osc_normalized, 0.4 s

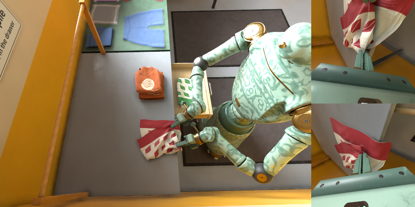R 559 28 836, 63 12 -76, -75 -15 -65, 2. L 563 150 831, 79 -2 -61, -60 14 -79, 4. Base. Camera 737 320 1896, -9 -40 -91, -97 24 -1

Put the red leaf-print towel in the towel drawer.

[-0.088, 0.014, -0.023, 0.005, -0.099, -0.198, 0.96, 0.000, 0.000, 0.000, 0.000, 0.000, 0.000, 1.00, 0.000, 0.000, 0.000]
